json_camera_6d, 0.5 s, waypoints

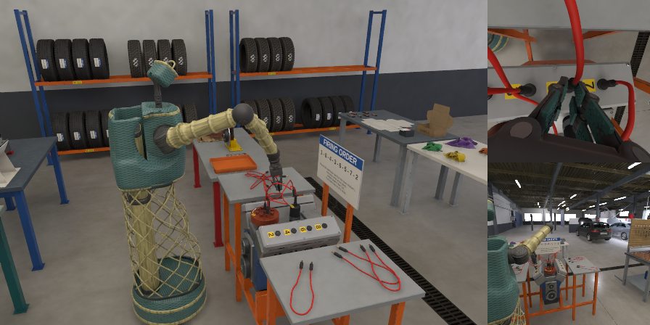R 231 158 2351, 18 93 32, 98 -16 -10, 15. Base. Camera 1128, -1 -93 -37
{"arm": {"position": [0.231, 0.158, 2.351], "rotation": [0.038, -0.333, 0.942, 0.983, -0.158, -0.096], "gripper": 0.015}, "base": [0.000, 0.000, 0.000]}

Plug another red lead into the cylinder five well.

{"arm": {"position": [0.236, 0.178, 2.346], "rotation": [0.038, -0.347, 0.937, 0.984, -0.153, -0.096], "gripper": 0.000}, "base": [0.000, 0.000, 0.000]}
